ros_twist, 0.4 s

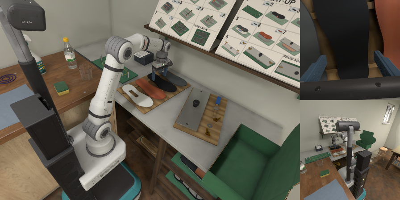R 595 49 58, 0 -1 -100, -99 16 0, 94. Base. Camera -182 -516 711, 57 46 -68, 68 -73 8

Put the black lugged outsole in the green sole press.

twist: {linear: {x: -0.002, y: 0.022, z: -0.041}, angular: {x: 0.00, y: 0.00, z: 0.00}}
gripper: {position: 0.094}
cmd_vel: {linear: {x: 0.000, y: 0.000}, angular: {z: 0.000}}
